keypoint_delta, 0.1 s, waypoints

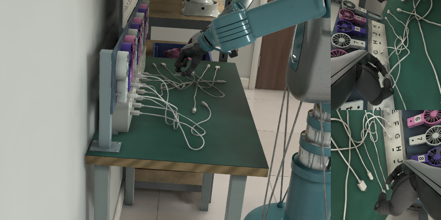R 146 528 1831, -22 86 47, -90 0 -43, 15, tips 17 26 106, 18 68 107, 7 43 74. L 78 506 1499, -41 88 -25, 51 0 -86, 0, tips 17 -36 106, 19 -57 108, 6 -45 62. Base. Camera 605, 2 39 92, 100 -6 0

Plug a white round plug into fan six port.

R500500500504499501496499497t500500500i501499500m500500500 L494490512489500515495500517t502489494i501510494m500500500 B500500500
